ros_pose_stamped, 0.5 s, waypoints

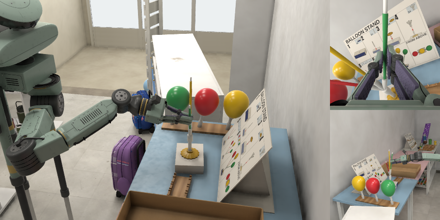R 815 -12 245, 95 18 -24, 4 -87 -50, 6. Base. Camera 1059 -1065 877, -26 83 -48, 96 29 -2
pose: {position: {x: 0.8146, y: -0.0119, z: 0.2447}, orientation: {x: -0.776, y: 0.137, z: -0.575, w: 0.219}}
gripper: {position: 0.0063}
base: {forward: 0.0000, left: 0.0000, turn_left: 0.000}

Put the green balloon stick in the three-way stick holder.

pose: {position: {x: 0.8135, y: -0.0055, z: 0.2323}, orientation: {x: -0.777, y: 0.135, z: -0.576, w: 0.216}}
gripper: {position: 0.0005}
